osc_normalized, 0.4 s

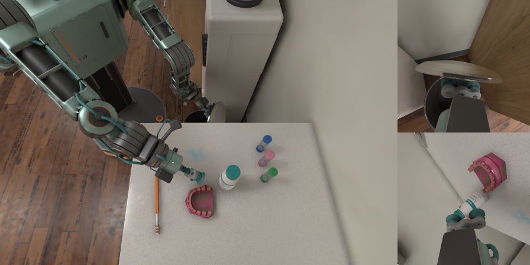R 785 -94 1032, 81 33 -49, -51 -2 -86, 40. L 502 303 554, 76 20 -62, 25 -97 0, 40. Camera 869 -188 1559, -29 32 -90, 71 70 2

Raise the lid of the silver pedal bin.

[0.062, -0.020, -0.028, 0.049, -0.023, -0.056, -1.00, 0.324, 0.116, 0.057, 0.001, 0.004, -0.014, -1.00]
